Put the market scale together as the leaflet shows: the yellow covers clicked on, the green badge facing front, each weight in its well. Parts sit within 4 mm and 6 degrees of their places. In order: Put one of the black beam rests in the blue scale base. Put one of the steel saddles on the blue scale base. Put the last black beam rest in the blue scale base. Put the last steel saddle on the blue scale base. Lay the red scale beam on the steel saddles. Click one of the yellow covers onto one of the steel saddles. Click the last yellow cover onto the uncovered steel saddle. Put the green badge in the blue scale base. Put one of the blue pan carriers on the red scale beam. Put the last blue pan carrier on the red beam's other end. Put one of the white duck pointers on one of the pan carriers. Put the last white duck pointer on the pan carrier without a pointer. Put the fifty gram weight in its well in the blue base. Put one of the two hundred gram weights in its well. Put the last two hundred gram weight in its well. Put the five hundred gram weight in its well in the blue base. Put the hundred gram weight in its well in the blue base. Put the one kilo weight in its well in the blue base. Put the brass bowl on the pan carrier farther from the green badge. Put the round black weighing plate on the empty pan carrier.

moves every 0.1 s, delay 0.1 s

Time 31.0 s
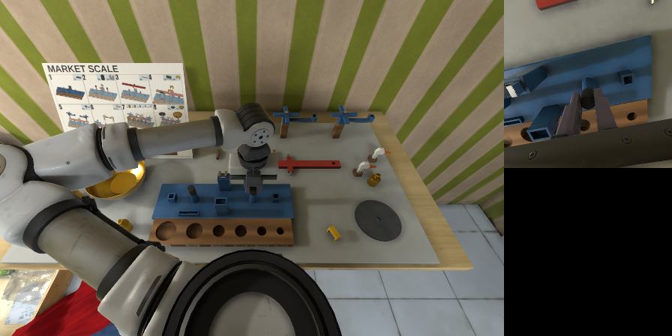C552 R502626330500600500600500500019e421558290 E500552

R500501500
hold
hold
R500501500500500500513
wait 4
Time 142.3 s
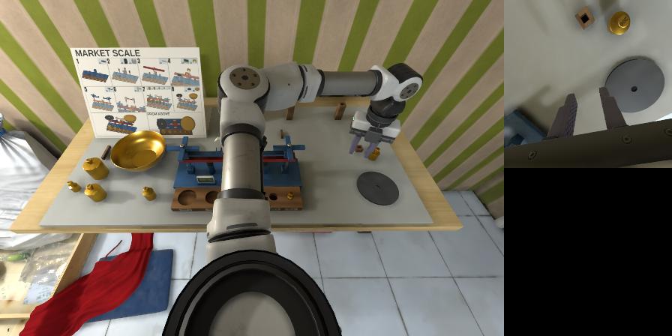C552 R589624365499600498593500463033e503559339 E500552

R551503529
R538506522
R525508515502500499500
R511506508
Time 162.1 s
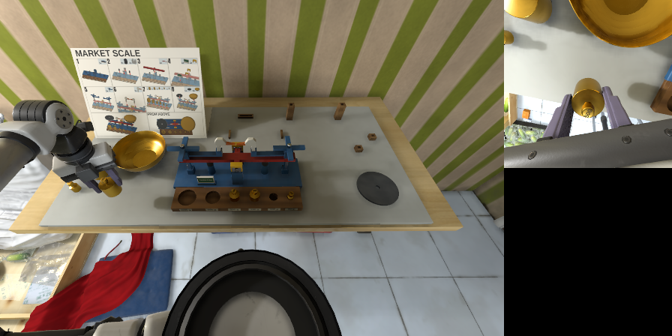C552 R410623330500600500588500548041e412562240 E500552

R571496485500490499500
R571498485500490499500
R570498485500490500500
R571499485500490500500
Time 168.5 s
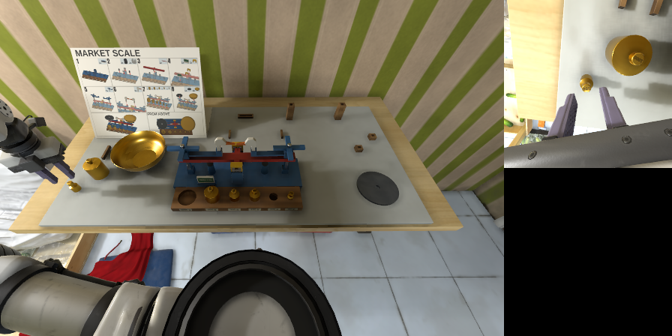C552 R363629342501600499592499540033e411570265 E500552

hold
hold
R499508500
R499517500
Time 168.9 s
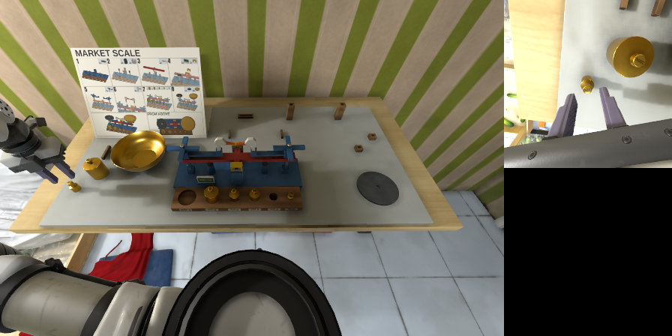C552 R363630342501600500592500540033e411571265 E500552

R499523500500501500500
R500520501
R500512500
R500504500
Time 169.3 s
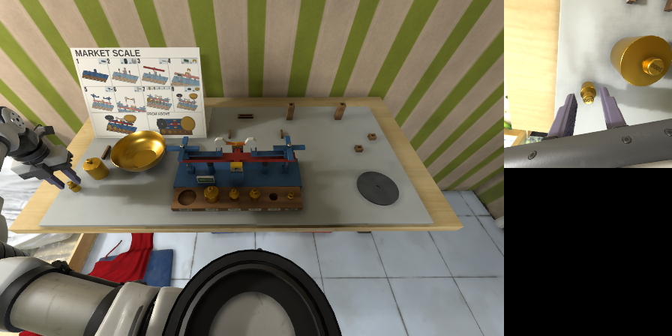C552 R363638342501600499592500539033e411574265 E500552

R500500500
R500500500500500500467
hold
R500500500
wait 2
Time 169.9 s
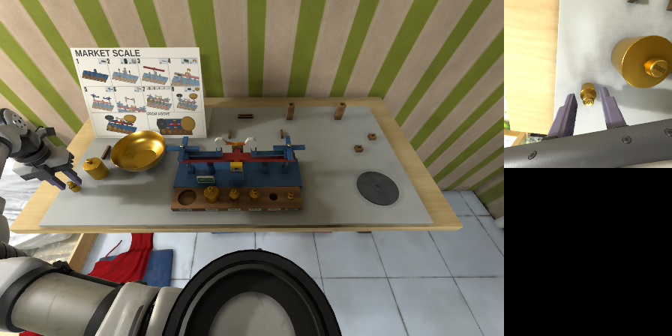C552 R363638342501600499592500539021e411574265 E500552

hold
hold
hold
R501488500
R504476500
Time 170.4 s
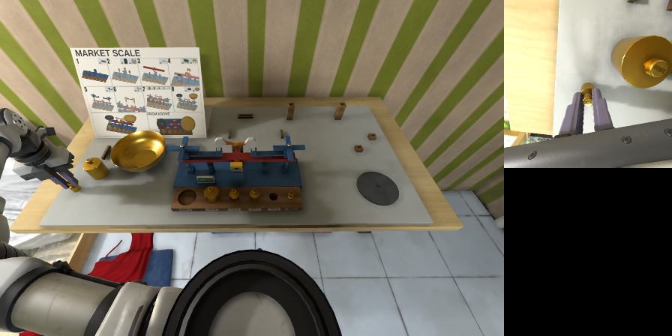C552 R364637342501600499592500539014e411574265 E500552

R513465499
R525464498
R540464497
R552469497
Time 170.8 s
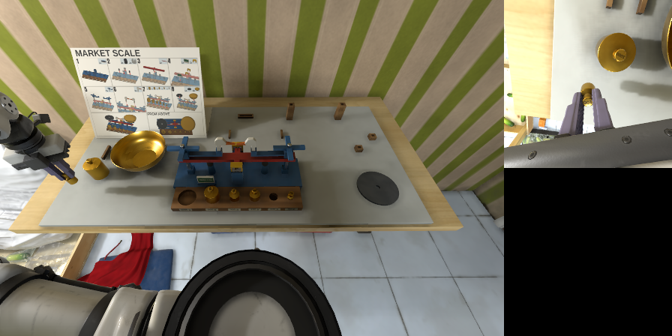C552 R372622341500600500592500539014e411566259 E500552

R560475496
R564480496
R567484496e501491483
R568487496500501499500e501493489
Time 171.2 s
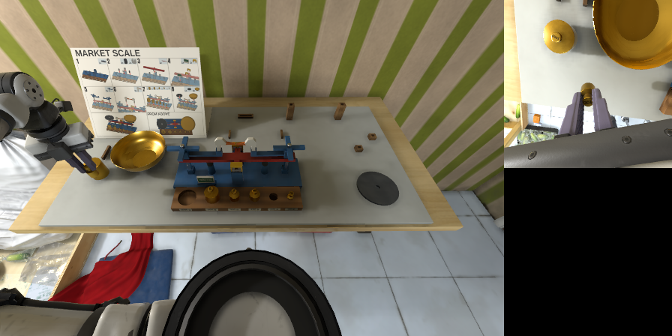C552 R397614340500600500592500539014e411561250 E500552

R568490496499505499500e501495493
R568492496499510499500
R569493497500514499500
R569493496500517500500
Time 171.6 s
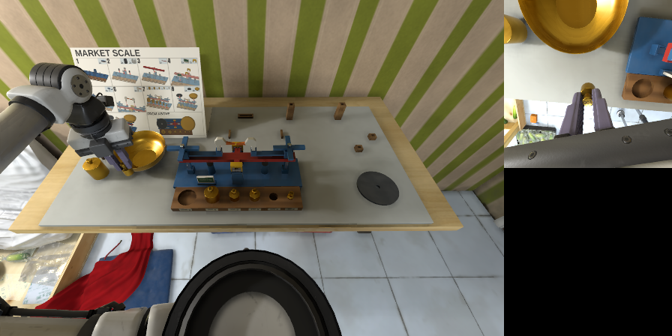C552 R424610338500600500596500528014e412558249 E500552

R568493496500519499500
R567494496500521499500
R566495497500522499500
R566496497500523500500
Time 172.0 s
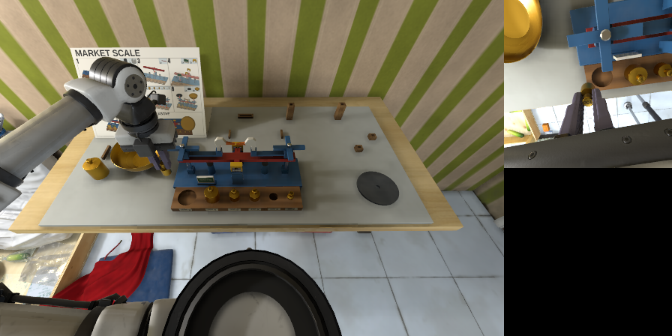C552 R451607336500600500600500501014e412555255 E500552

R567496497500524499500
R568498497500525499500
R568500496500525499500
R568503496500524500500e513498551
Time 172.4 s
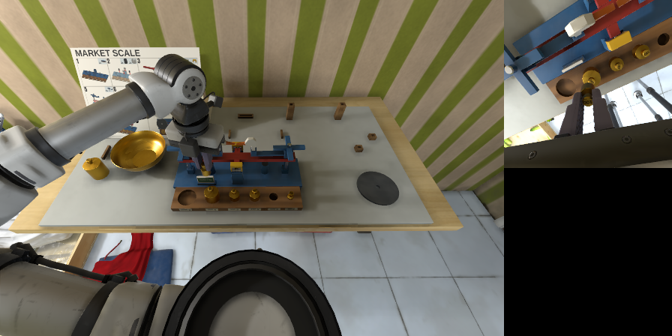C552 R478606335500600500594500467014e415553270 E500552

R568508496500523499500e517501555
R566512497500521499500e522502557
R559519497500518499500
R552525497500515500500
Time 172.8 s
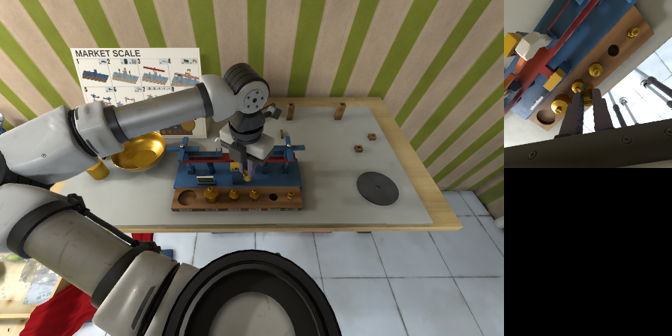C552 R504611333500600500581500441014e423553292 E500552

R540531497500512500500
R529535498500509499500
R516535499500505499500
R507530500500503499500
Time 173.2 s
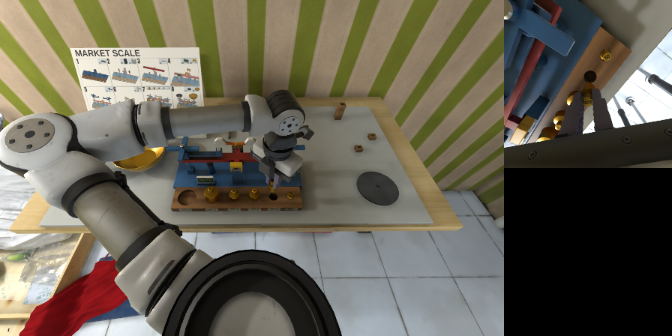C552 R517626332500600499572500431014e430558305 E500552

R502518500
hold
hold
hold
R499503500
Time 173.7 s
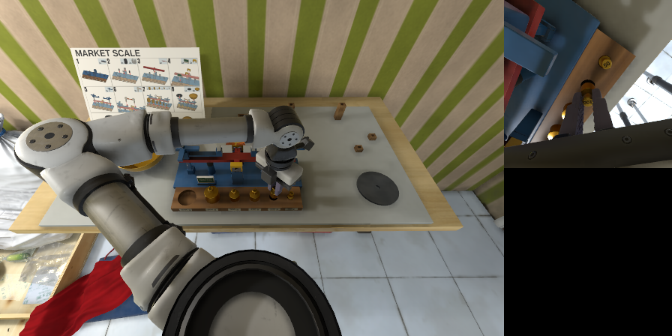C552 R517629332501600500571499430014e430560306 E500552

R499506501
R500507500
R500505500
R500504500501500500500
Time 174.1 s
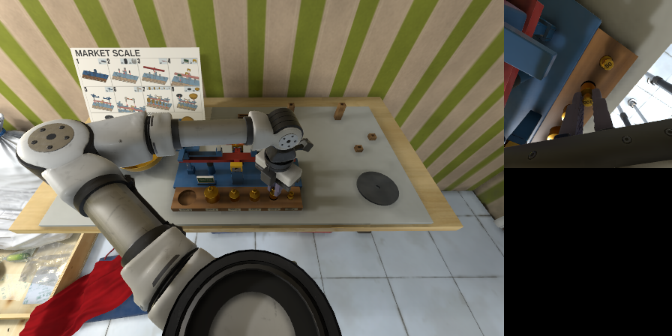C552 R517631332501600500572499430014e430562306 E500552

R500504500
R500507500
R500509500
R500507500
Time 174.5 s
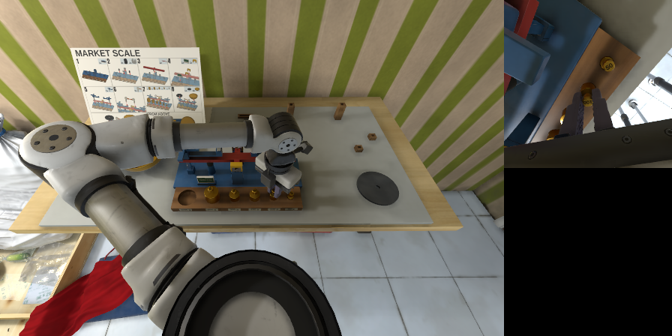C552 R517634332501600500572500430014e430563306 E500552

hold
hold
R500501500500500500513
hold
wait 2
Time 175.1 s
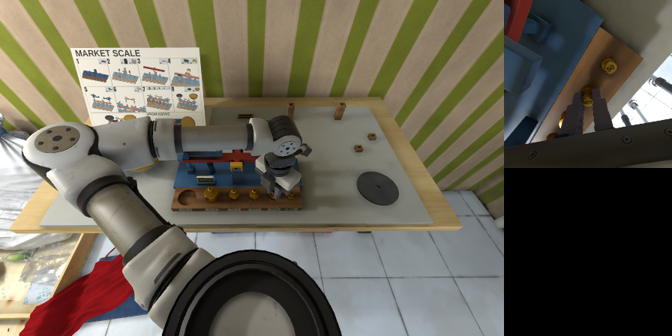C552 R517635332501600501572500430014e430563306 E500552

hold
hold
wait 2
R500490500
R499478500499501500540
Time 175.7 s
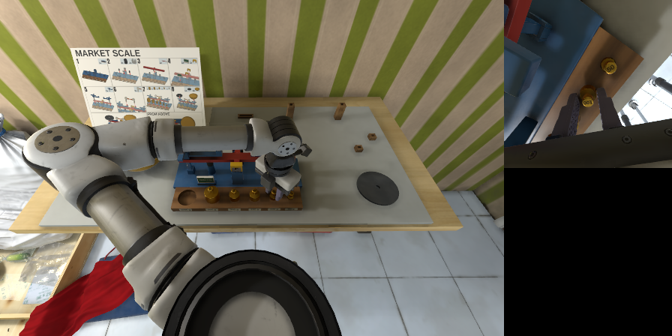C552 R517635332501600501572500430027e430563306 E500552

R495466501500502500540
R490461502500502500540
R481460503500503500535e488487479
R471463505499504500500e484492473
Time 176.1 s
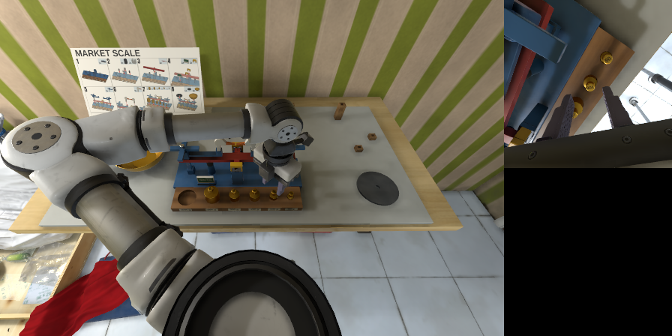C552 R514621333501600501570500428057e428556301 E500552

R459467507499506500500e480496465
R450472509500507501500e478499460
R442478510500509501500
R437484511500510500500
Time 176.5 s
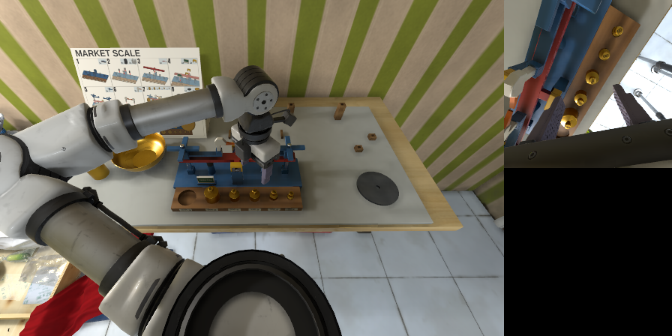C552 R497609336501600501563500423070e419556285 E500552

R434489511500510500500
R433493512500511501500
R432496512499512501500e491500465
R432499512500513501500e495494469
